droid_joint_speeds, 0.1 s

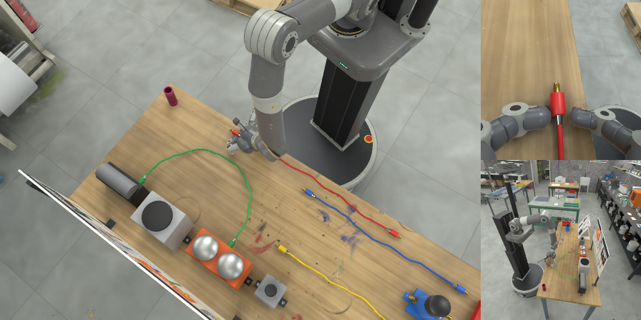R joints -5 62 11 114 119 -61 94, 472 -75 9, -1 -67 -74, -99 -9 10, 20, tips 0 -23 157, 30 124 157, 0 20 160, -30 125 157. Torso joints 943. Base. Camera 823 460 1297, -21 -32 -92, -75 66 -7

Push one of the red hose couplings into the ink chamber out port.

[0.00, 0.00, 0.00, 0.00, 0.00, 0.00, 0.00, 0.92, 0.000, 0.000, 0.000, 0.000, 0.000, 0.000, 0.000, -0.013, 0.001, 0.000, 0.000, 0.000, 0.000, 0.000, 0.000, 0.00]
